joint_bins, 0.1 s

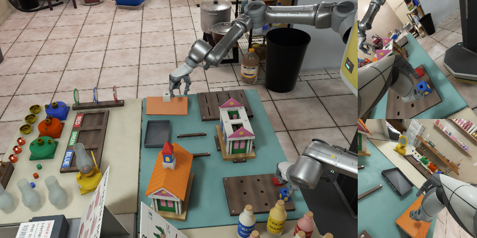R joints 70 51 -80 85 55 -43 50, 805 -220 141, 4 2 -100, 97 24 4, 28, tips 14 20 134, 16 82 135, 7 47 80, -11 43 71. L joints 26 79 -41 122 104 -56 -55, 460 322 78, 0 0 -100, 0 100 0, 22, tips 14 -24 134, 16 -77 135, 7 -47 80, -11 -44 71. Torso joints 710. Base. Camera 843 1014 1008, -2 -77 -64, -100 6 -5

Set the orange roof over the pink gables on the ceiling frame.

128 124 129 115 129 125 131 70 128 128 128 128 128 128 128 128 128 128 128 128 128 128 128 128 128 128 128 55 128 128 128 128 128 128 128 128 128 128 128 128 128 128 128 128
